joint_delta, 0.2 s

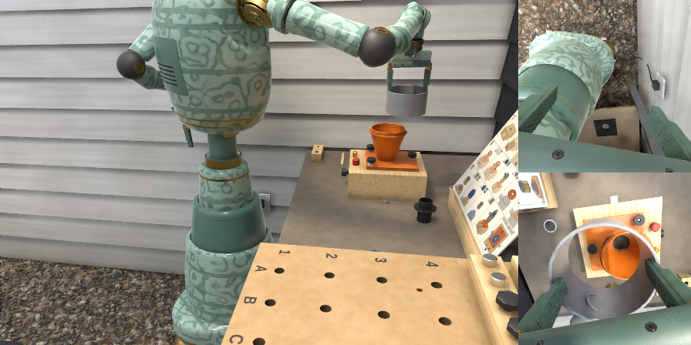R joints 49 60 -43 98 114 -123 20, 445 -389 1062, 1 1 -100, -77 63 0, 94. L joints -56 -10 16 129 39 -81 115, 44 266 816, 6 -10 -99, 91 40 1, 110. Torso joints 452. Base. Camera -688 -1310 1395, 49 78 -39, 84 -55 -4

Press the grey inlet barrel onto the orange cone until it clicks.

R473469503527472496342507 B500500500
